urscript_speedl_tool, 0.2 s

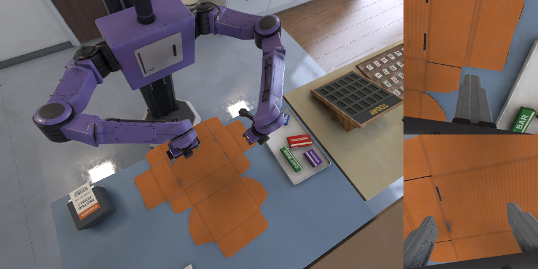R -43 713 210, -1 100 0, 85 0 52, 94. L 233 723 268, 0 100 0, 85 0 53, 0. Base. Camera 835, 3 93 38, 100 -4 0

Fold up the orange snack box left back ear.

speedl(in_tool([0.000, 0.000, 0.000, 0.00, 0.00, 0.00]), a=5) # right
rq_move(0) # right
speedl(in_tool([0.000, 0.000, 0.000, 0.00, 0.00, 0.00]), a=5) # left
rq_move(255) # left
set_base([0.000, 0.000, 0.00])
